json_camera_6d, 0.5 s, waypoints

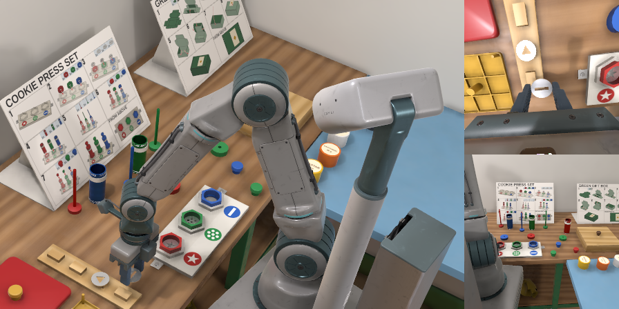R -216 256 1655, -14 75 65, 51 -51 69, 39. Base. Camera 1367, 13 -75 -65
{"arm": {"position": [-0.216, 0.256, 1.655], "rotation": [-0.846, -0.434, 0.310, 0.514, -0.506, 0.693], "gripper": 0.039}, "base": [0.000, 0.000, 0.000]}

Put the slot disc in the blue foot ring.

{"arm": {"position": [-0.122, 0.136, 1.753], "rotation": [-0.851, -0.425, 0.309, 0.508, -0.513, 0.692], "gripper": 0.030}, "base": [0.000, 0.000, 0.000]}
